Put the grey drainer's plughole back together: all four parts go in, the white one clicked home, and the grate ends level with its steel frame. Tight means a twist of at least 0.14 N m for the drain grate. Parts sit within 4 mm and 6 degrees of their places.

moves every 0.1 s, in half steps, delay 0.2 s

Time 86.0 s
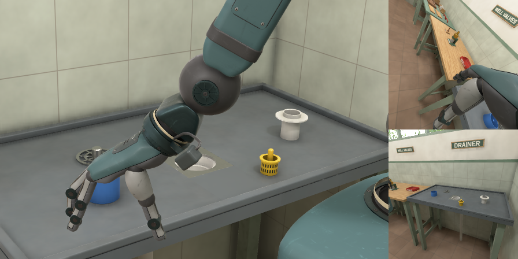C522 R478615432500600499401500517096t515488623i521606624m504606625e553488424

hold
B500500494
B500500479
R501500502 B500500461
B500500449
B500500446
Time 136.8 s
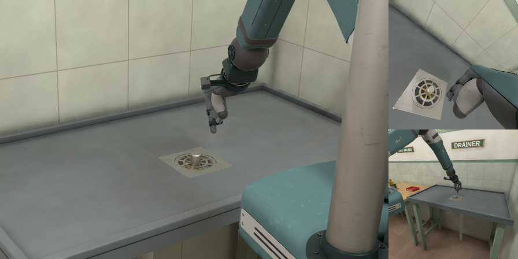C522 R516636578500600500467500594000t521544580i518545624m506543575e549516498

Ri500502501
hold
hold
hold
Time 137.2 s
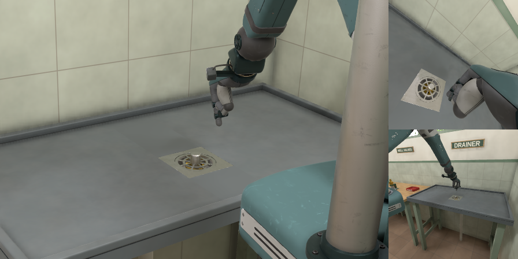C522 R519631573500600500467500594000t521544580i517547624m506543575e550511494

Rt499500508i499509503m500500504
Rt498491529i498528505m499505522
Rt495467542i500545502m498522541
Rt495449533i503543499m498554543
Rt496454515i505534495m499552527
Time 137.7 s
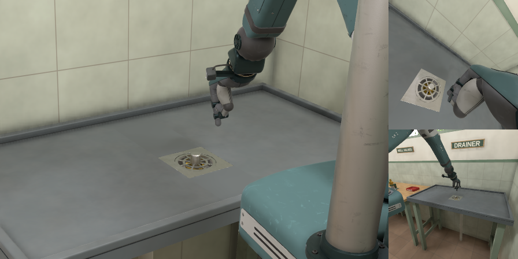C522 R519631574500600500467500594000t520544591i517557627m506543582e550511494

Rt498472501m500540509
Rt500488498m500518501
Rt500496499m500508500
hold
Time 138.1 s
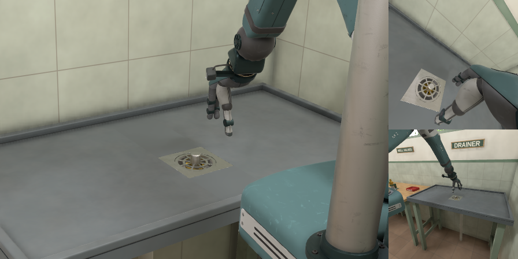C522 R519631574500600500467500594092t515492624i520599626m504598626e550511494

hold
hold
hold
hold
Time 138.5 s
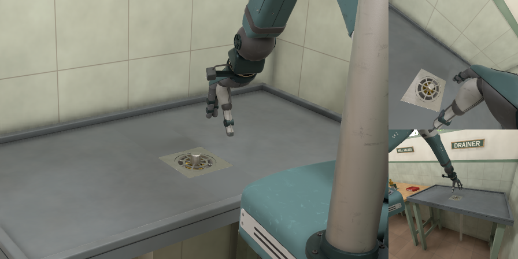C522 R519631574500600500467500594096t515488623i521601626m504606626e550511494

hold
hold
hold
hold
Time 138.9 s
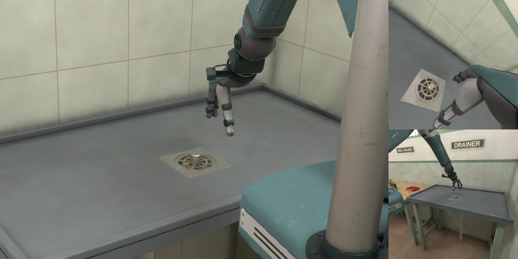C522 R519631574500600500467500594096t515488623i521601626m504606626e550511494

done
